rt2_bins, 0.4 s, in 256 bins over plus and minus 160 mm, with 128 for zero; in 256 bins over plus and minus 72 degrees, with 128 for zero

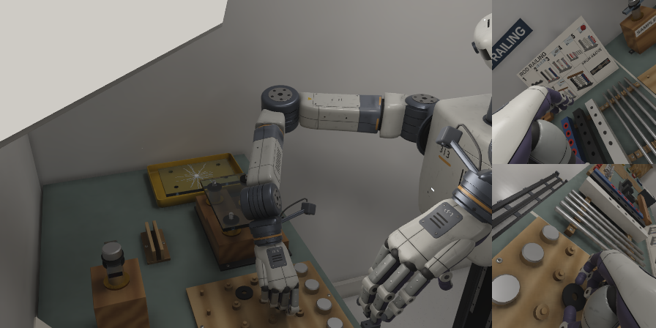R 500 0 823, 0 0 -100, -2 100 0, 20, tips 17 22 107, 17 70 108, 6 44 68, -10 40 61, -21 40 55. L 460 306 1135, 0 0 -100, -100 0 0, 96, tips 15 12 123, 21 -106 124, 4 -106 125, -13 -107 122, -28 -104 102. Base. Camera 798 692 1596, -26 -83 -50, -96 30 0

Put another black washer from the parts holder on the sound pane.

0 131 112 185 128 128 116 211 128 128 128 128 128 128 128 128 127 128 129 128 128 128 128 128 128 128 128 128 128 0 128 128 128 128 128 128 128 128 128 128 128 128 128 128 128 128 128 128
